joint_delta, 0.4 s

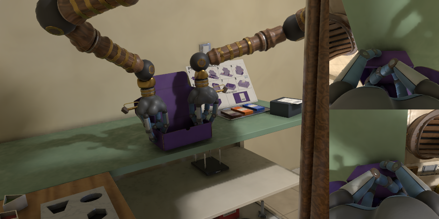R joints 29 72 -105 95 69 -80 -57, 637 -52 904, -1 -4 -100, -62 78 -3, 0, tips 0 36 122, 3 -8 176, 0 27 179, -21 8 181. L joints 40 85 -119 98 82 -58 -74, 658 181 901, 0 -7 -100, 70 71 -5, 0, tips 0 -34 120, 21 -4 181, -7 -13 176, -18 0 179. Torso joints 466. Base. Camera -370 563 1299, 89 -38 -25, -41 -91 -9

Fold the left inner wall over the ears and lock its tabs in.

R495499502498502499507500t500500500i499501500m500500500r504498499 L506502500500503500490500t500500502i493498497m501506497r500499500
